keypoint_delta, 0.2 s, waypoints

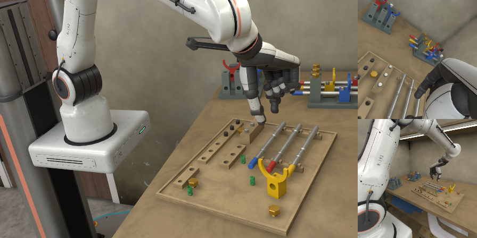R 164 403 843, 8 100 -5, 65 -1 76, 24, tips 21 35 177, 21 99 179, 9 62 105, -14 57 94, -30 55 85. Base. Camera 541, -6 42 90, 99 13 0

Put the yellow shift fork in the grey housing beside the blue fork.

R495502449500499502497500493t500500500i500500500m500500500r500500500l500500500 B500500500
